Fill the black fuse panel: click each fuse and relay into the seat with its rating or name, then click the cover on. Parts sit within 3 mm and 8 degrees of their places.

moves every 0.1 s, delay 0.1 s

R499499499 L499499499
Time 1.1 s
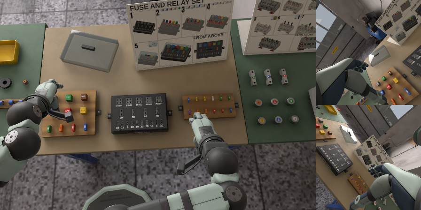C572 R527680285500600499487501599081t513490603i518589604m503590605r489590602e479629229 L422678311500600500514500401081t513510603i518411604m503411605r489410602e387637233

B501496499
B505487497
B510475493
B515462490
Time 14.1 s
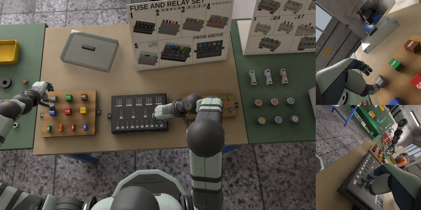C572 R502741313493600498400493506000t512532605i520543606m505546605r492536547e527643276 L385741339500600500505500400034t513484604i520437605m505437605r492467555e366674251

R501507499t504519492 L502505498
R501506500500500500500 L501505499
R501505499500500497500 L501505499
R502506498500500495500 L501505498500499500500
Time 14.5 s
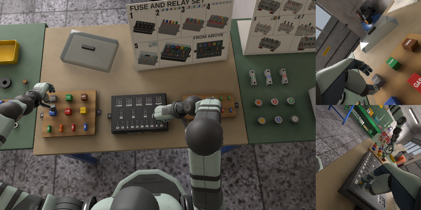C572 R502743313493600498401493508000t513532605i520543606m505546605r492536547e526644277 L385744338501600499505499400034t513484604i520437605m505437605r492467555e366675251

R502505499
hold
hold
L502499500
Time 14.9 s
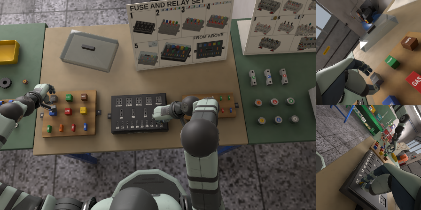C572 R502744313497600498400497508000t513532605i520543606m505545604r492536547e524644277 L385745338501600499506499400034t513484604i520437605m505437605r492467555e366675251

hold
hold
R502505499500500497500t505524489i497490495m499493496 L501501499
R503507499499500496500t505525488i497490495m499492496 L501504500
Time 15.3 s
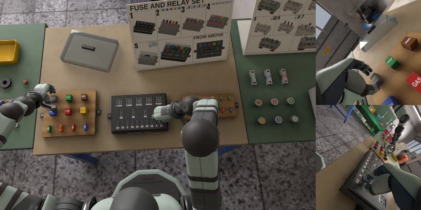C572 R502744313497600498400497508000t513532605i520543606m505545604r492536547e524644277 L385745338501600499506499400034t513484604i520437605m505437605r492467555e366675251

R503509499 L501506500
R504510499i498489495r500501500 L501505500
R504508499500500499500
Rt503523490i497487495m500490496
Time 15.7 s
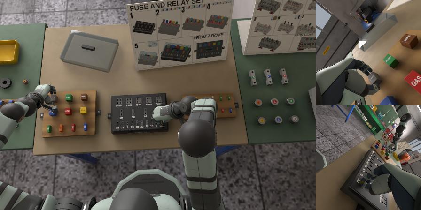C572 R502745313500600498400500507000t513533604i521544606m505546604r492536547e523645277 L385748338501600499506499400034t513484604i520437605m505437605r492467555e366676252

hold
hold
hold
hold
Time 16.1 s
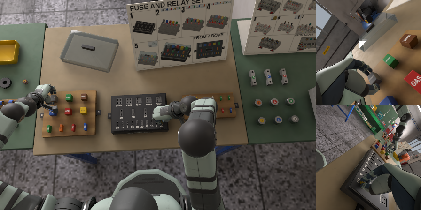C572 R502745313500600498400500508000t513532605i522543606m506545604r492537547e522645277 L385748338501600499506499400034t513484604i520437605m505437605r492467555e366676252

hold
L502499499
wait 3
R502503498t501512496i497494498m499495498
R501499498t500500499i500499500m500499500e502499498 Lt500498500i500502500m500502500
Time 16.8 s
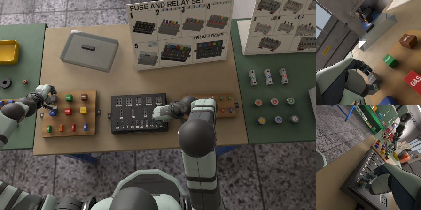C572 R502745313500600498400500508000t513532605i522543606m507545604r492537547e522645277 L385748338501600499506499400034t513484604i520437605m505437605r492467555e366676252

R501498498t500499500i500501500m500501500e503498498 Lt500495500i500505500m500505500
L501498499
Rt500501500i500501500m500501500 Lt500496500i500505500m500505500
Rt500500499i501504501m500501500 Lt500496500i500505500m500505500
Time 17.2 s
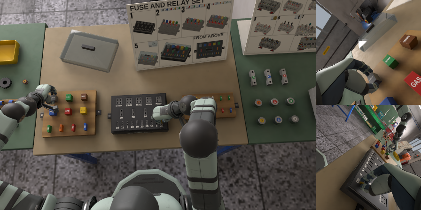C572 R502744313501600498400501508003t513529605i522543606m507547605r492537547e523644276 L386748338501600499506499400026t513480604i520441605m505442605r492467555e366676252

Rt500497500i501507500m500505500 Lt500496500i500505500m500505500
Rt500496499i500508498r500499504 Lt500499500i500501500m500501500
Rt500498500i499510499m499504500 Lt500494499i500502499m500502499r500500499
Rt500501500i498504499m499501500r500499504 Lt501489497i500504498m500504498r500500498
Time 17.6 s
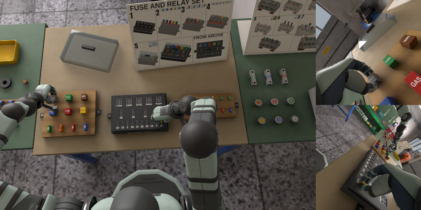C572 R502744313501600498400501508011t512527604i522549605m507551605r492536549e523644276 L386747338501600499506499400024t513480605i520444606m505444606r492467555e365676252

Ri499500500m499499500r500499504 Lt501486496i499506498m500506497r500500497
R500499499t500499500i499500500m499501500r500499504 L501498499
R501493499 L501495499t501487497i499507499m499507498r500500498
R503485500500499501500i500501500r500499502 L501490499r500500498
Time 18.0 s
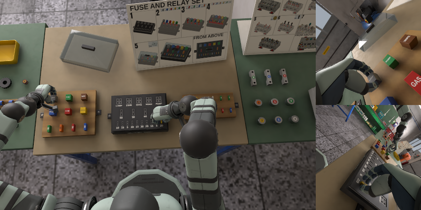C572 R502744313501600497400501507012t512527605i520552605m505551605r492535554e523644276 L385747338501600499506499400021t513478604i520444605m506444605r492467553e366676252

R512480502501498501500 L502481498r500500498
R523480504500498502500 L504473498
R536486507500497502500 L513467498r500500498
R547493511500497502500 L524465498
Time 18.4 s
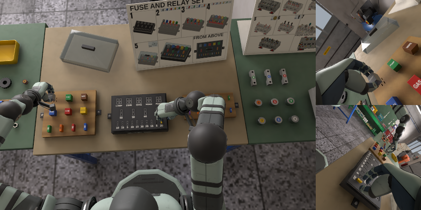C572 R508736314499600498400499505014t512526604i520553605m505553605r492534555e527641273 L386739338501600499506499400021t513479604i520445606m505445605r492467551e366674251

R551498512501497502500 L538475498e513483510
R552500512501497502500 L549488497r500499498
R551500511500497502500 L554496496
R551501511500497502500 L555499495
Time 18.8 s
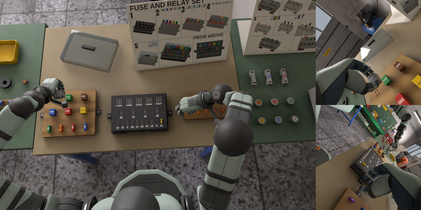C572 R529736319496600499400496500014t512526604i520553605m505553605r492534555e543643277 L403730337501600499506499400021t513479604i520445606m505445605r492466548e371666254

R547506511501497502500 L555499495
R541512509501497502500 L555499495r500499499
R528517506 L555500495e534486525
R516519503500498501500 L555500495500501499500e537488525
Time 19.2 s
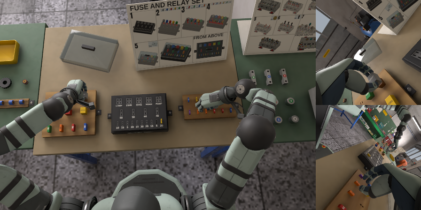C572 R548739324493600499400493496014t512526604i520553605m505553605r492534555e559651280 L426730336500600499506499400021t513479604i520445606m505445605r492465547e383658263

R505512501 L553500495e539489523
R500504500 L551501495e541491522
L543505495e537496520
R499499498 L533509496500500500500e531500517
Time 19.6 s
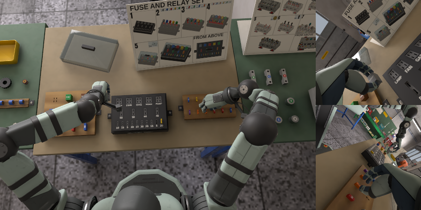C572 R550744325493600499400492495014t512526604i520553605m505553605r492534555e562656283 L448731335501600499505499400021t513479604i520445606m505445605r492465547e399653272

L521512498e521504513
L510512499e511506510
L503507499
hold
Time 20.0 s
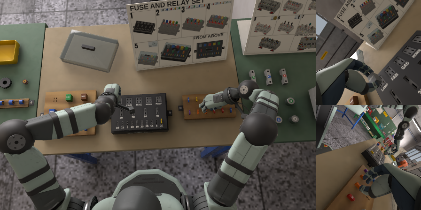C572 R550744324493600499400492495014t512526604i520553605m505553605r492534555e562656283 L457736334500600499505499400021t513479604i520445606m505445605r492465547e408654278

L499500498
hold
hold
hold
R498499499 L498500499
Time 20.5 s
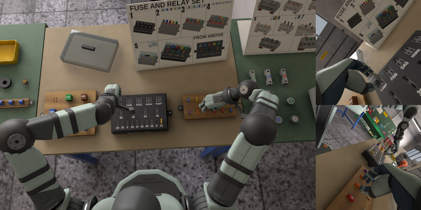C572 R550744324493600499400493495014t512526604i520553605m505553605r492534555e562656283 L457736334501600499505499400021t513479604i520445606m505445605r492465547e408654278

L496500499
R498499499
hold
hold
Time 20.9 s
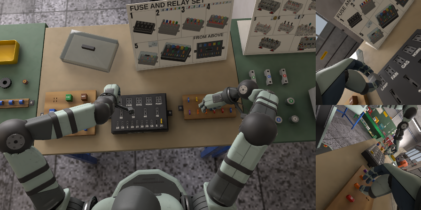C572 R550744324493600499400493495014t512526604i520553605m505553605r492534555e562656283 L456736334501600499505499400021t513479604i520445606m505445605r492465547e408654278

L499500499
R499502498 L499504500502500500500t501480494i499510497m500509496r500499500
R498504498 L499508500503500500500t501476492i498512496m500511495
R498505499 L500510500t502475492i498513496m500513495
R499506499 L500509500t502475491
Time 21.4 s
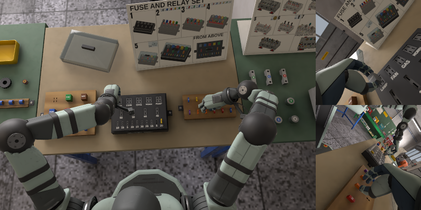C572 R550745324493600499400493495014t512526604i520553605m505553605r492534555e562656284 L456738335500600501505501400021t512478604i520445605m505445605r492464547e408655279

R500506499 L500507499
R500505499 L499508497
R499505499 L499510497
R498506499 L499511497
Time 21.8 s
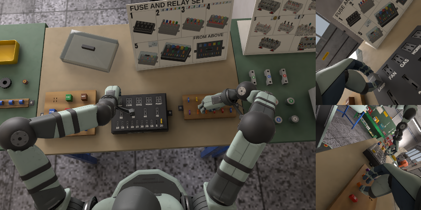C572 R550748324493600499400492495014t512526604i520553605m505553605r492534555e562658285 L456741335500600502505502400020t512478604i519445605m506445605r492464547e409656280

R499506500 L499512497
R499505500 L498512497
R499503500
hold
